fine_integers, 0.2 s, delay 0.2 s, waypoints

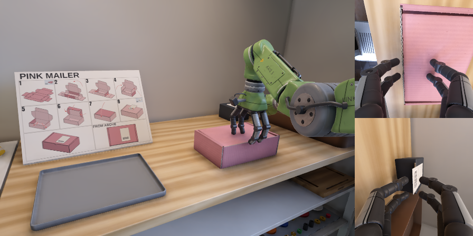R 824 -230 89, 94 6 -34, 34 2 94, 22, tips 19 -18 146, 18 19 146, -18 18 146, -18 -19 146. L 539 45 88, 5 0 -100, 100 5 5, 63, tips 19 41 147, 18 -38 146, -18 -38 146, -18 38 148. Base. Camera 7 548 353, 87 -40 -29, -41 -91 3
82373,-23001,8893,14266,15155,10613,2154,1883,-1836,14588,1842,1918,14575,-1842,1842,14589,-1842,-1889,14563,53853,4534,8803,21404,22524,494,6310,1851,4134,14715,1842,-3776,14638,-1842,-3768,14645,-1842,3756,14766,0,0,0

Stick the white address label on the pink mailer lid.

85540,-22858,7824,14167,15218,10634,1504,1883,-1536,14488,1842,1418,14475,-1842,1342,14489,-1842,-1489,14463,55002,5441,11563,21497,22538,351,5207,1851,3481,14682,1842,-3276,14638,-1842,-3269,14645,-1842,3226,14694,78,-13,1
